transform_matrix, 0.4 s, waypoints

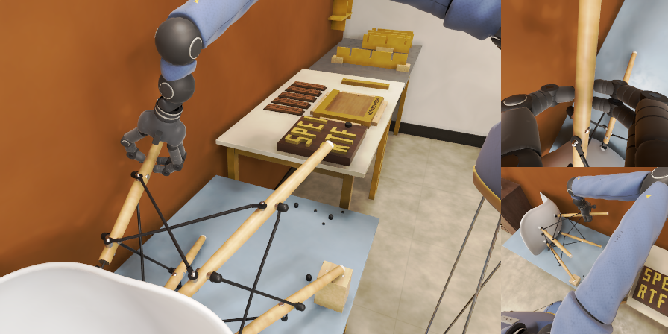R 892 -355 378, 37 -29 -88, -91 8 -41, 23, tips 0 -25 159, 15 21 160, -15 21 160. Base. Camera 686 528 889, -5 -86 -51, -100 6 0
matrix: -0.187 -0.908 0.374 0.892 -0.955 0.079 -0.285 -0.355 0.230 -0.411 -0.882 0.378; gripper: 0.023; thumb: 0.000 -0.025 0.159; index: 0.015 0.021 0.160; middle: -0.015 0.021 0.160
base: 0.000 0.000 0.000

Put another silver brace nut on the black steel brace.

matrix: -0.187 -0.908 0.374 0.892 -0.955 0.079 -0.286 -0.355 0.230 -0.410 -0.882 0.378; gripper: 0.005; thumb: 0.000 -0.011 0.151; index: 0.015 0.008 0.154; middle: -0.015 0.008 0.154
